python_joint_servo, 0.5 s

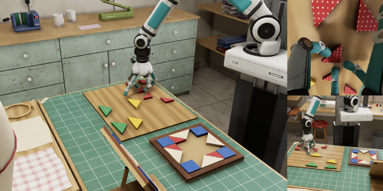R joints 56 44 103 0 32 -168, 352 -435 25, 0 0 -100, -38 92 0, 39, tips 0 -27 133, 113 -37 129, 16 22 133, -16 22 133, -113 -36 129. Torso joints 767. Base. Camera 1314 585 727, -61 -64 -47, -73 69 1
arm.servo_j([0.979, 0.776, 1.806, -0.004, 0.557, -2.938])
arm.gripper.move(0.039)
arm.move_thumb(0.000, -0.027, 0.133)
arm.move_index(0.113, -0.037, 0.129)
arm.move_middle(0.016, 0.022, 0.133)
arm.move_ring(-0.016, 0.022, 0.133)
arm.move_little(-0.113, -0.036, 0.129)
torso.move(0.767)
base.move(0.000, 0.000, 0.000)

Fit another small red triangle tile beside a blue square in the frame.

arm.servo_j([0.980, 0.796, 1.800, -0.004, 0.543, -2.938])
arm.gripper.move(0.034)
arm.move_thumb(0.000, -0.023, 0.133)
arm.move_middle(0.014, 0.019, 0.133)
arm.move_ring(-0.013, 0.019, 0.133)
arm.move_little(-0.112, -0.036, 0.129)
